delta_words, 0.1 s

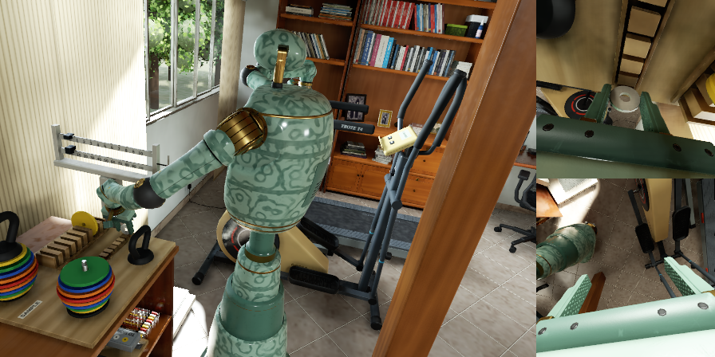R 213 388 1715, 0 100 0, 37 0 93, 110. L -463 796 1142, 7 94 33, -97 -1 23, 43. Base. Camera 853, 5 41 91, 99 -12 0

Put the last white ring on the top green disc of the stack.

R right 0 L right 1 up 38 near 12 tipnear 3 cw 4 tipleft 4 close 10 B500500500
